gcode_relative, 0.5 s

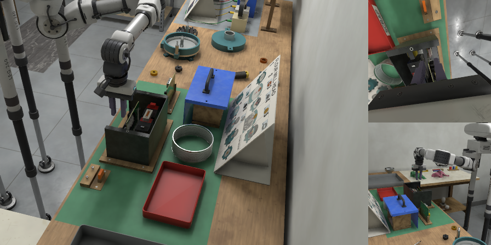R 615 -157 181, 1 0 -100, -97 -23 -1, 23. Base. Camera 1191 -964 967, -30 71 -64, 90 44 7

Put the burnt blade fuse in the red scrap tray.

G91 G1 X-1.1 Y-2.1 Z-14.6
